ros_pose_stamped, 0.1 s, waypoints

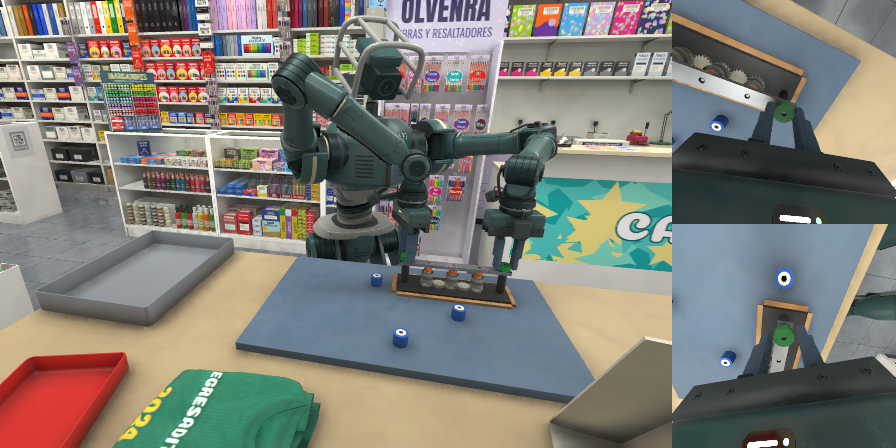R 402 -71 104, 0 0 -100, -99 16 0, 35. L 516 112 103, 0 0 -100, 40 92 0, 26. Base. Camera 1043 -482 454, -88 32 -35, 34 94 1
right_pose: {position: {x: 0.4019, y: -0.0713, z: 0.1036}, orientation: {x: 0.646, y: -0.763, z: 0.001, w: 0.002}}
right_gripper: {position: 0.0352}
left_pose: {position: {x: 0.5163, y: 0.1122, z: 0.1031}, orientation: {x: 0.202, y: 0.979, z: 0.002, w: 0.001}}
left_gripper: {position: 0.0259}
base: {forward: 0.0000, left: 0.0000, turn_left: 0.000}

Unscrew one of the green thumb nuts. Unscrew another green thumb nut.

right_pose: {position: {x: 0.4024, y: -0.0708, z: 0.1029}, orientation: {x: 0.647, y: -0.762, z: 0.002, w: 0.000}}
right_gripper: {position: 0.0002}
left_pose: {position: {x: 0.5160, y: 0.1122, z: 0.1027}, orientation: {x: 0.201, y: 0.980, z: 0.002, w: 0.000}}
left_gripper: {position: 0.0000}
base: {forward: 0.0001, left: -0.0003, turn_left: 0.000}
